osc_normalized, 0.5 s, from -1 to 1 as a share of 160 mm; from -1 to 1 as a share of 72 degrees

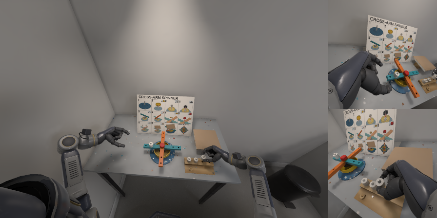R 456 -172 70, -20 73 -65, 97 26 -1, 8, tips 14 31 124, 17 64 125, 7 44 68, -10 40 60, -20 39 54. L 425 282 193, 8 -80 -59, -100 -10 0, 41, tips 15 -8 125, 15 -85 126, 6 -43 74, -10 -41 66, -21 -39 60. Base. Camera 116 14 710, 75 12 -65, 16 -99 0

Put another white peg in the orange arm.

[0.181, 0.469, 0.327, -0.004, 0.002, -0.039, 1.00, 0.000, 0.000, 0.000, 0.000, -0.007, -0.003, 0.000, 0.000, -0.022, 0.001, 0.007, -0.013, -0.005, 0.004, -0.013, 0.000, 0.002, -0.001, 0.000, 0.000, 0.000, 0.15, 0.000, 0.000, 0.000, 0.000, 0.000, 0.000, 0.000, 0.000, 0.000, 0.000, 0.000, 0.000, 0.000, 0.000, 0.000, 0.000, 0.000, 0.000]
